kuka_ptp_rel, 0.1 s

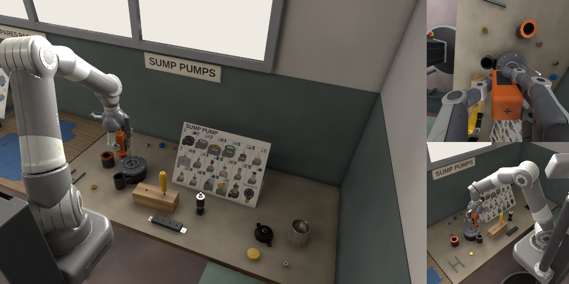R joints -41 21 -26 112 -3 55 -18, 528 161 238, 3 0 -100, 98 21 3, 35, tips 0 -21 174, 30 15 178, 0 37 178, -30 16 177. Torso joints 788. Base. Camera -296 -571 1029, 76 28 -59, 37 -93 4

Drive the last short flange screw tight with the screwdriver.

GRIP(19.9)
